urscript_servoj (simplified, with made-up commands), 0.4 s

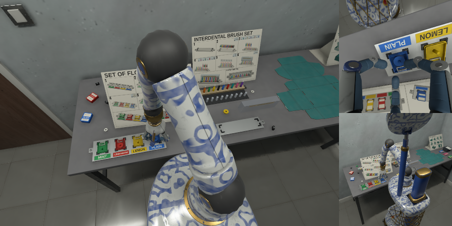R joints -28 37 -5 129 13 14 -33, 378 137 41, 0 0 -100, 70 71 0, 40, tips 0 -28 133, 25 14 133, -24 14 133. Torso joints 569. Base. Head -10 57. Camera 9 140 801, 54 -10 -83, -17 -98 0
servoj([-0.4930, 0.6465, -0.0942, 2.2508, 0.2197, 0.2514, -0.5837])
rq_move(183)
set_thumb([0.000, -0.028, 0.133])
set_index([0.025, 0.014, 0.133])
set_middle([-0.024, 0.014, 0.133])
set_torso([0.569])
set_base([0.000, 0.000, 0.0000])
set_head([-0.1741, 0.9877])

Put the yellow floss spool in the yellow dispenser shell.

servoj([-0.1487, 0.5858, -0.0646, 2.2927, 0.1324, 0.2637, -0.8119])
rq_move(184)
